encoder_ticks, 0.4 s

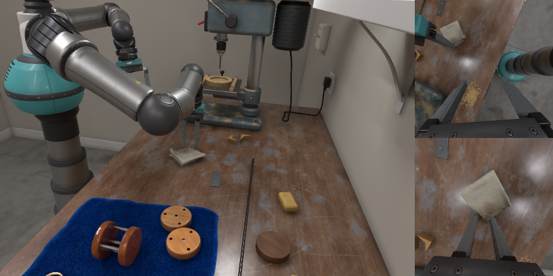R joints 46 57 -55 115 69 -96 -3, 349 -217 25, -1 2 -100, -80 60 2, 29. L joints 97 31 -97 137 -96 67 -1, 246 -30 129, 3 -30 -95, -95 29 -12, 80. Torso joints 307. Camera -61 -915 466, 50 73 -46, 84 -55 4
2566,2693,1424,3361,2832,959,2019,29,3150,2398,942,3604,960,2808,2040,80,307

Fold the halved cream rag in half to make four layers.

2549,2739,1475,3420,2862,930,2289,45,3150,2399,942,3604,960,2807,2040,80,307
